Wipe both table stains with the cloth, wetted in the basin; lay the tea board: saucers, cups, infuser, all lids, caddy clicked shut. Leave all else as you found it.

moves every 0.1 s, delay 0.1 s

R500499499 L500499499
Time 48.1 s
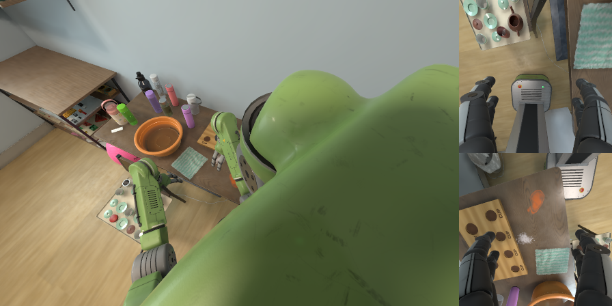C561 R496668339500600500439500421126t518426647i518574647m482574647r482426647e525628271 L423691301500600500561500579126t518574647i518426647m482426647r482574647e450633229 E448560

E509499
E533496
E566491
E598487
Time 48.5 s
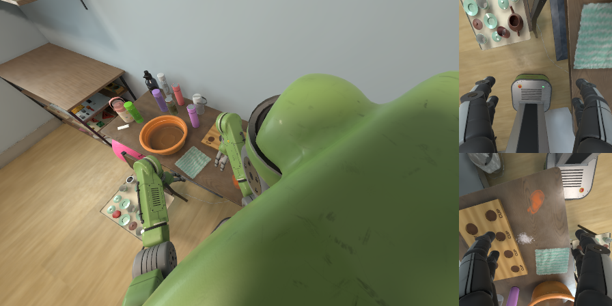C560 R509669339500600500430500428126t518426647i518574647m482574647r482426647e529628268 L432691310500600500570500572126t518574647i518426647m482426647r482574647e451633235 E455559

E621484
E631483
E626484
E606486
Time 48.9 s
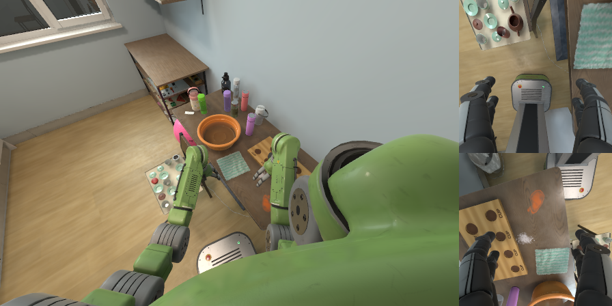C556 R564670319500600500403500474126t518426647i518574647m482574647r482426647e545630247 L483692333500600500597500526126t518574647i518426647m482426647r482574647e461634260 E485555

E573490
hold
hold
hold
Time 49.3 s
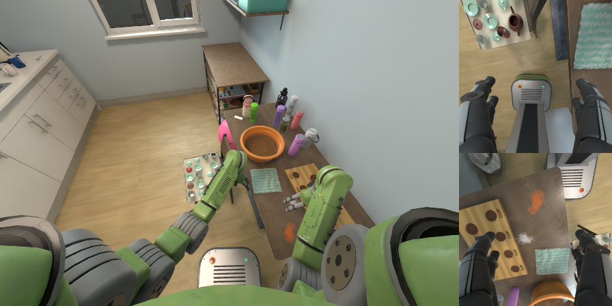C554 R584671301500600500400500498126t518426647i518574647m482574647r482426647e548631236 L509693334500600500600500502126t518574647i518426647m482426647r482574647e470635268 E499553

hold
hold
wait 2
R504500507 L493497500500492500500t500494500i500506500m500506500r500494500
R510501516 L486494501500485500500t500489500i500511500m500511500r500489500
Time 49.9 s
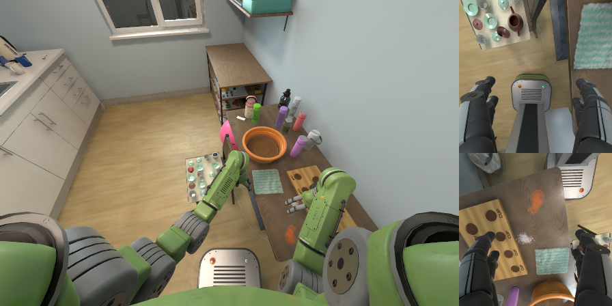C554 R585671301500600500400500499126t518426647i518574647m482574647r482426647e549631237 L509693335500600500600500506126t518572647i518428647m482428647r482572647e470635269 E500553

R516502525 L483493501500482500500t500489500i500512500m500512500r500488500
R520502533 L482493501500481500500t500491500i500511500m500511500r500489500
R521501536 L482493501500481500500t500494500i500511500m500511500r500489500
R521501534 L483493502500481500500t500495500i500511500m500511500r500489500
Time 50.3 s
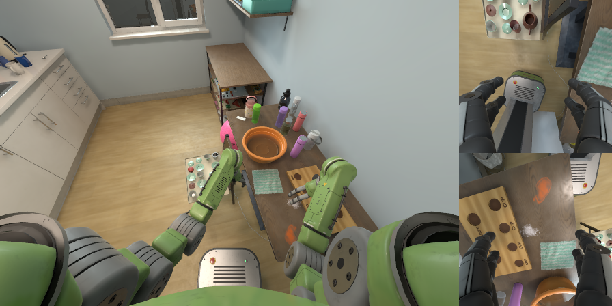C554 R592672313500600499400500499126t518426647i518574647m482574647r482426647e555631247 L502690335500600500595500530103t518560647i518441647m482441647r482559647e467636267 E500553

R517501528501501499500 L483493501500481500500t500495500i500509500m500509500r500491500
R512500520 L483493501500482501500t500493500i500504500m500504500r500496500
R505499509 L483493500500482501500t500492500i500503500m500503500r500497500
R501499502 L483492500500482500500t500497501i500511500m500511500r500489500
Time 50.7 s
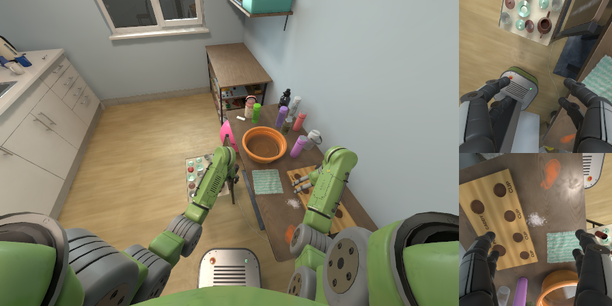C554 R599673324500600500400500500126t518426647i518574647m482574647r482426647e562630259 L494687336500600500581500558084t518551647i518451647m482451647r482549647e464636265 E500553

L483492501500482500500t500502500i500501500m500501500r500499500
L483493502500481500500t500498500
L483494502500481500500t500497499
L483494501500482500500
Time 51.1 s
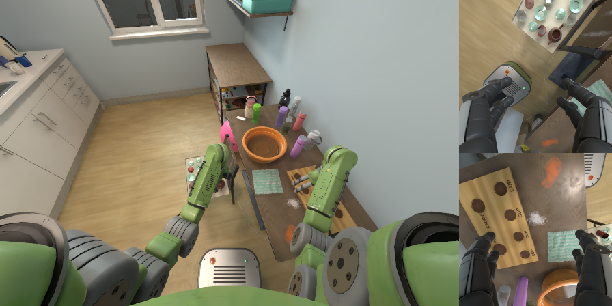C554 R599673324500600500400500500126t518426647i518574647m482574647r482426647e562631260 L487684337500600500561500579080t518549647i518453647m482453647r482547647e462636266 E500553

L483493501500482500500
L483492501500482501500
L483492501500481501500
L483493501500481500500
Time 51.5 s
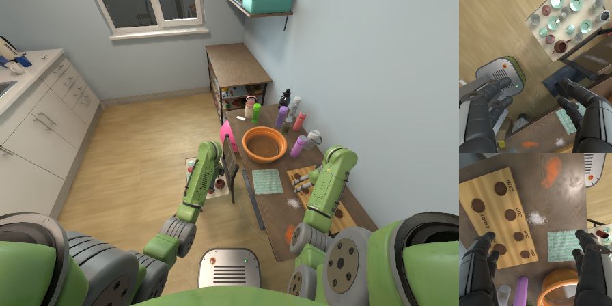C554 R599673324500600500400500500126t518426647i518574647m482574647r482426647e562631259 L481681338500600500540500591080t518548647i518452647m482452647r482548647e460636265 E500553

L483493501500482500500
L483493501500482500500
L483493502500482500500
L483493502500482500500
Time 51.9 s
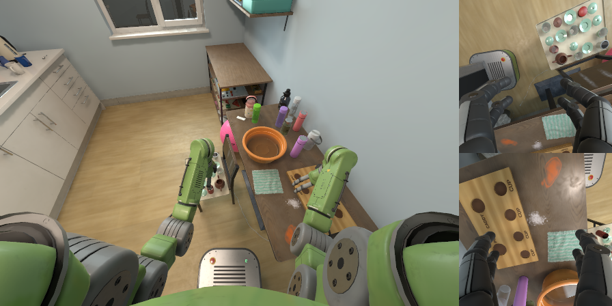C554 R599673324500600500400500500126t518426647i518574647m482574647r482426647e562631259 L474678338500600500513500599080t518548647i518452647m482452647r482548647e458636265 E500553

L483493501500481500500
L483493501500481500500
L483493501500482500500
L483493501500482501500
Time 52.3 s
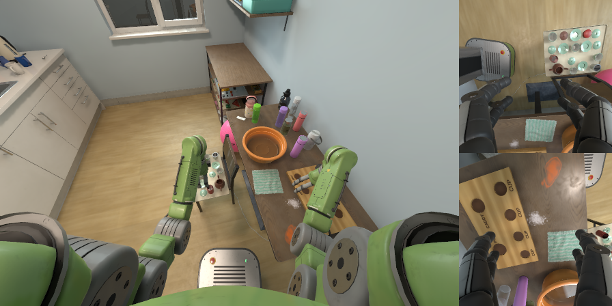C554 R599673324500600500400500500126t518426647i518574647m482574647r482426647e562631259 L466675340500600501481500598080t518548647i518452647m482452647r482548647e456636266 E500553

L483493501499481500500
R500499499 L483492502500481500500
L483492502500482500500
L484493501500482500500
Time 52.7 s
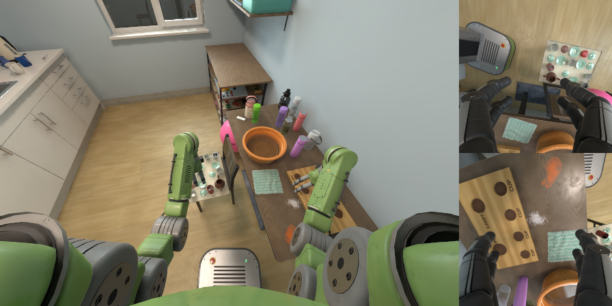C554 R599673324500600500400500500126t518426647i518574647m482574647r482426647e562631259 L459672340500600500458500591080t518548647i518452647m482452647r482548647e455635267 E500553

L483493501500482501500
L483493501500482501500
L483493501500481500500
L483493501500481500500
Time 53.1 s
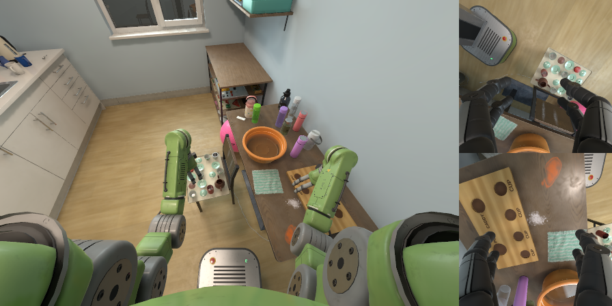C554 R599673324500600500400500500126t518426647i518574647m482574647r482426647e562631259 L452669341500600500434500575080t518548647i518452647m482452647r482548647e453634269 E500553

L483493501500482500500
L483493501500482500500
L484492501500482500500
L485493501500483500500
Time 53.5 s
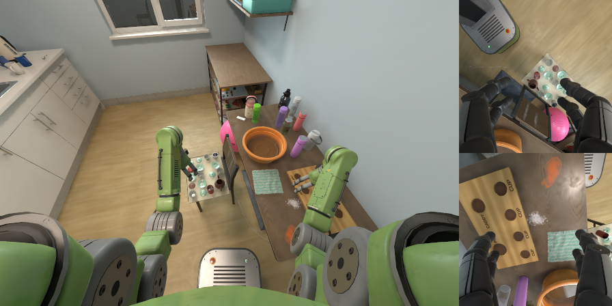C554 R599673324500600500400500500126t518426647i518574647m482574647r482426647e562631259 L444666342500600500414500551080t518548647i518452647m482452647r482548647e450632270 E500553

L491496500500490500500
hold
hold
L500499499500500500500
hold
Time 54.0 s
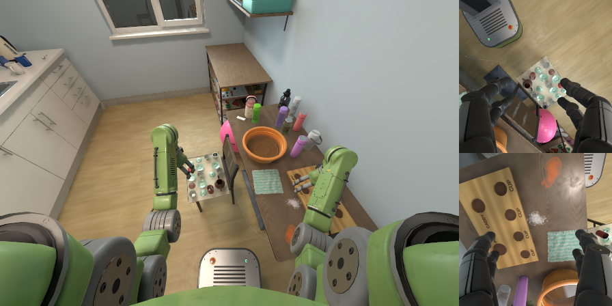C554 R599673324500600500400500500126t518426647i518574647m482574647r482426647e562631259 L442665342500600500410500543080t518548647i518452647m482452647r482548647e449631271 E500553

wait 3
R499499498
L499499498
hold
hold
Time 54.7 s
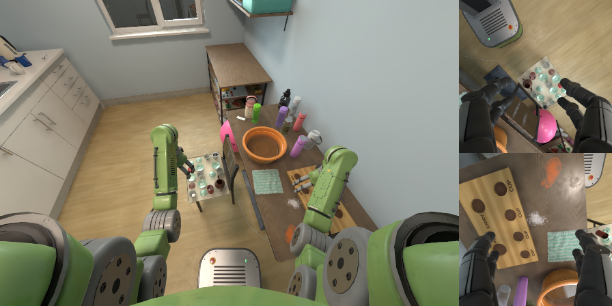C554 R599673324500600500400500500126t518426647i518574647m482574647r482426647e562631259 L442665342500600500410500543080t518548647i518452647m482452647r482548647e449630271 E500553

L500499499
hold
B500501498
B500502493
B501505486
B501508478
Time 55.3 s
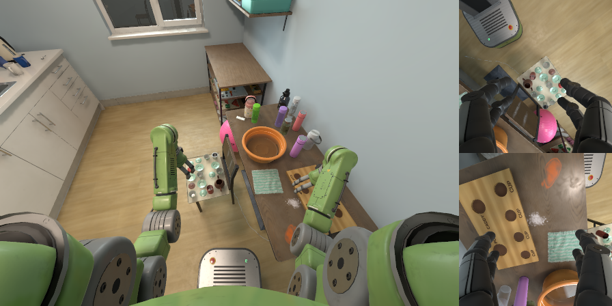C554 R599673324500600500400500500126t518426647i518574647m482574647r482426647e562631259 L442665342500600500410500543080t518548647i518452647m482452647r482548647e449630271 E500553

B501511470
B502514462
B503516456
B503518450
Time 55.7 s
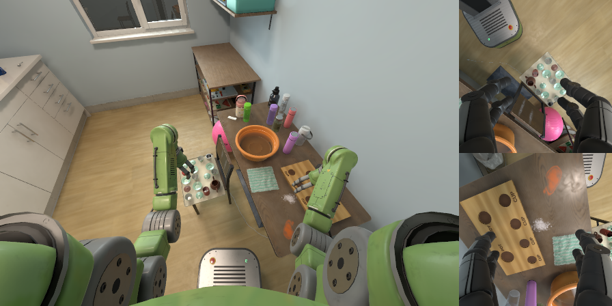C554 R599673324500600500400500500126t518426647i518574647m482574647r482426647e562631259 L441665342500600500410500543080t518548647i518452647m482452647r482548647e449630271 E500553

R499499499 B503520444
B503522438
B504524433
B504525428
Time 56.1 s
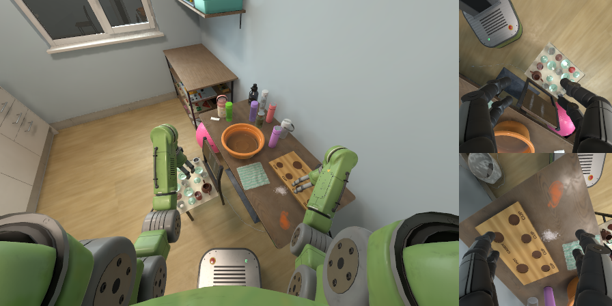C554 R599673324500600500400500500126t518426647i518574647m482574647r482426647e562631258 L442665342500600500410500543080t518548647i518452647m482452647r482548647e449630272 E500553

B505526425
B505528422
B505529420
B505529418
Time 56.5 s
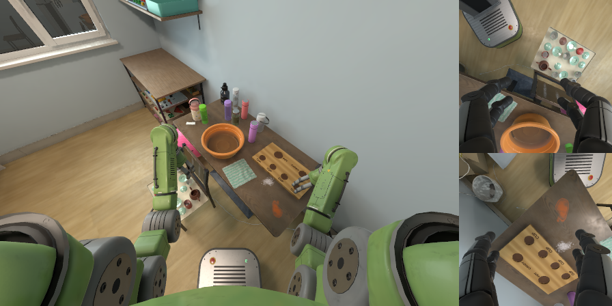C554 R599673324500600500400500500126t518426647i518574647m482574647r482426647e562631258 L442665342500600500410500543080t518548647i518452647m482452647r482548647e449630273 E500553

B505529417
B505529417
B505529418
B506529419
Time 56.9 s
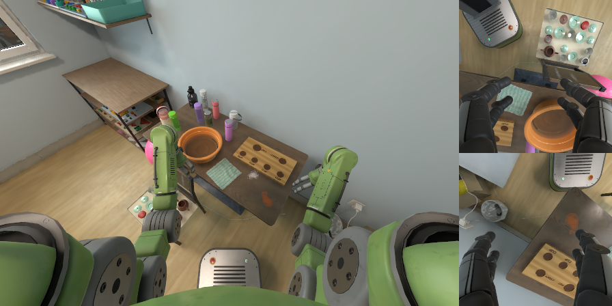C554 R599673324500600500400500500126t518426647i518574647m482574647r482426647e562631258 L442665342500600500410500543080t518548647i518452647m482452647r482548647e449630273 E500553

B505528421
B505527424
B504526427
B504525431
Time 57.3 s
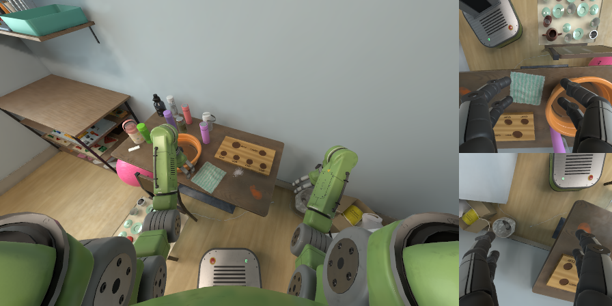C554 R599673324500600500400500500126t518426647i518574647m482574647r482426647e562631258 L442665342500600500410500543080t518548647i518452647m482452647r482548647e449630273 E500553

B504523436
B504521441
B503519446
B502517453
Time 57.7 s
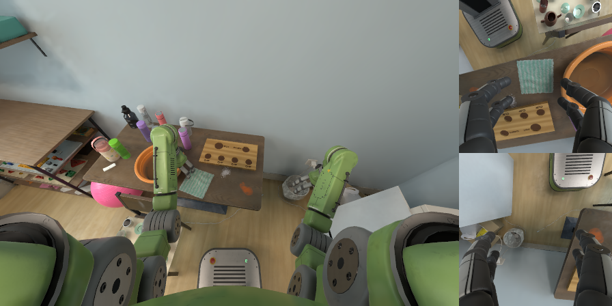C554 R599673324500600500400500500126t518426647i518574647m482574647r482426647e562631258 L442665342500600500410500543080t518548647i518452647m482452647r482548647e449630272 E500553

B502514460
B502512466
B501509473
B501507481
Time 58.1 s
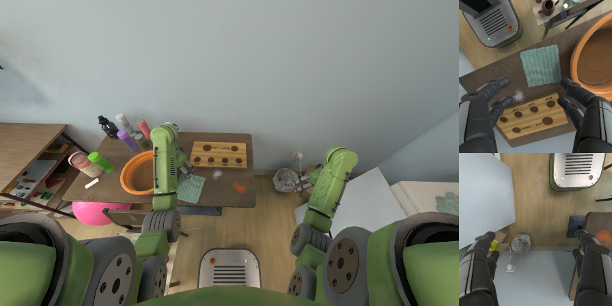C554 R599672324500600500400500500126t518426647i518574647m482574647r482426647e563631259 L442665342500600500410500543080t518548647i518452647m482452647r482548647e450630271 E500553

B500504489
hold
hold
hold
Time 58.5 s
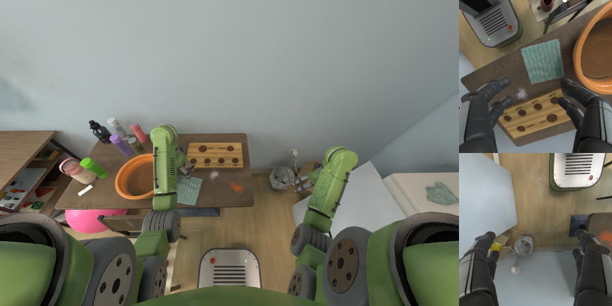C554 R599673324500600500400500500126t518426647i518574647m482574647r482426647e563631259 L442665342500600500410500543080t518548647i518452647m482452647r482548647e450630271 E500553

R500501499 L500501499
R500506499e500506501 L500506499e500506501
R499511499e500513501 L499512499e500512501
R499517499e500518501 L499517499e500518501
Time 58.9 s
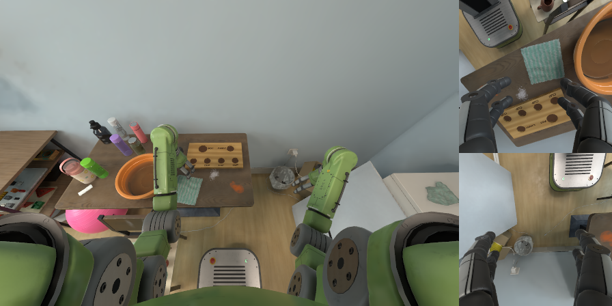C554 R599673324500600500400500500126t518426647i518574647m482574647r482426647e562632259 L442666342500600500410500543080t518548647i518452647m482452647r482548647e449632271 E500553

R500521500e500521501 L499521499e500521501
R500526499e500523500 L500525499e500525501
R500525499e500523500 L500525499e500525501
R500523499e500523500 L500523499e500523501
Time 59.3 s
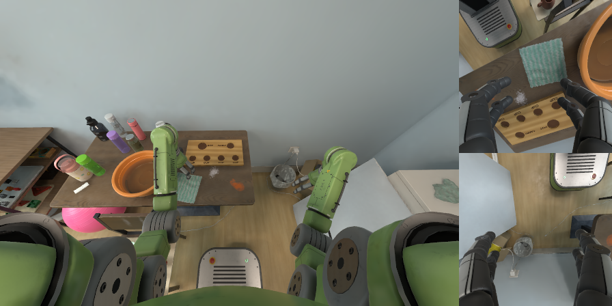C554 R599674324500600500400500500126t518426647i518574647m482574647r482426647e562632259 L442667342500600500410500543080t518548647i518452647m482452647r482548647e449633271 E500553

R500520499e500523501 L500521499e500522501
R499521499e500523501 L500522499e500522501
R499522499e500522500 L500522499e500522501
R500521499e500522500 L500521499e500522501
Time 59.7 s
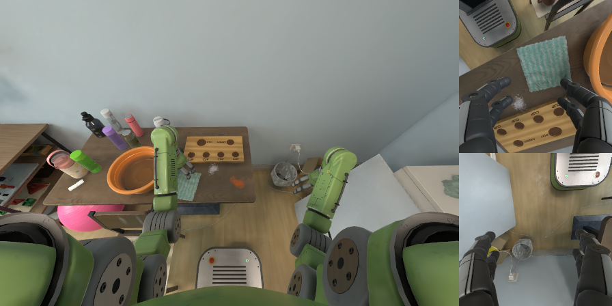C554 R599674324500600500400500500126t518426647i518574647m482574647r482426647e562633259 L442667342500600500410500543080t518548647i518452647m482452647r482548647e449633271 E500553

R500520499e500522501 L499520499e500521501
R500520499e500521501 L499520499e500521501
R500521499e500521500 L500521499e500522501
R500521499e500522500 L500521499e500522501
